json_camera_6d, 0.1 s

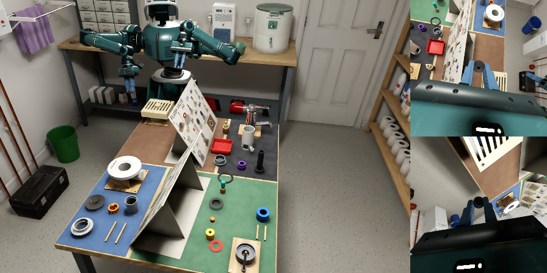R -407 -254 1640, 8 99 10, 85 -1 -52, 21. L -133 -354 1521, -19 98 -8, -96 -16 23, 21. Base. Camera 957, 0 -81 -58
{"right": {"position": [-0.407, -0.254, 1.640], "rotation": [0.516, -0.124, 0.848, 0.853, -0.013, -0.521], "gripper": 0.021}, "left": {"position": [-0.133, -0.354, 1.521], "rotation": [-0.211, -0.116, -0.971, -0.960, -0.165, 0.228], "gripper": 0.021}, "base": [0.000, 0.000, 0.000]}

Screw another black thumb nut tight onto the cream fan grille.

{"right": {"position": [-0.387, -0.237, 1.645], "rotation": [0.223, -0.258, 0.940, 0.973, 0.002, -0.230], "gripper": 0.000}, "left": {"position": [-0.133, -0.354, 1.521], "rotation": [-0.211, -0.116, -0.971, -0.959, -0.166, 0.228], "gripper": 0.001}, "base": [0.000, 0.000, 0.000]}
